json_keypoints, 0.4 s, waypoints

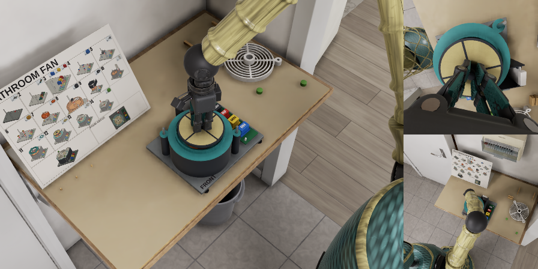R 623 -254 1018, 1 0 -100, 71 -70 0, 13. Base. Camera 242 423 2008, 29 -52 -80, -87 -49 0
{"arm": {"points": [622.5, -254.0, 1138.2, 611.6, -242.0, 1018.2, 635.0, -265.0, 1018.3]}, "base": [0.0, 0.0, 0.000]}

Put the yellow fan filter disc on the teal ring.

{"arm": {"points": [623.6, -253.1, 1133.5, 617.8, -246.3, 1013.4, 631.9, -260.5, 1013.6]}}
